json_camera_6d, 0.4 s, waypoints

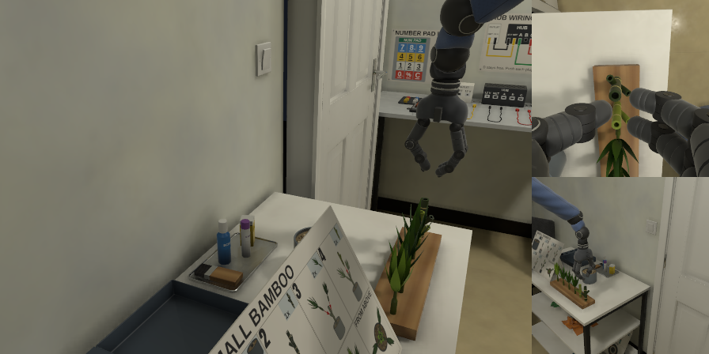R 406 -27 1080, 2 92 39, 85 19 -48, 15, tips 0 -20 173, 15 18 176, -15 18 176. Base. Camera 613, -1 -92 -39
{"arm": {"position": [0.406, -0.027, 1.080], "rotation": [0.521, -0.345, 0.781, 0.853, 0.193, -0.485], "gripper": 0.015, "thumb": [0.000, -0.020, 0.173], "index": [0.015, 0.018, 0.176], "middle": [-0.015, 0.018, 0.176]}, "base": [0.000, 0.000, 0.000]}

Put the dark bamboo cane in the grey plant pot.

{"arm": {"position": [0.406, -0.028, 1.080], "rotation": [0.522, -0.344, 0.781, 0.853, 0.194, -0.485], "gripper": 0.030, "thumb": [0.000, -0.027, 0.176], "index": [0.015, 0.026, 0.178], "middle": [-0.015, 0.026, 0.178]}, "base": [0.000, 0.000, 0.000]}
